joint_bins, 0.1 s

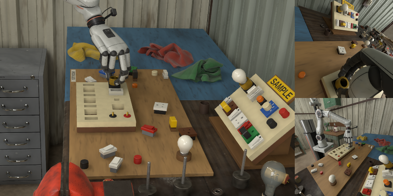R joints -14 13 104 -64 76 81, 617 -3 87, 1 -2 -100, 36 -93 2, 27, tips 17 42 176, 34 90 178, 8 92 178, -14 61 79, -31 59 72. Torso joints 330. Base. Camera 56 -1556 755, 37 83 -41, 92 -38 6

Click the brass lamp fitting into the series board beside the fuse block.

128 129 128 128 127 129 23 128 128 128 128 128 128 128 128 128 128 128 128 128 128 128 128 128 128 128
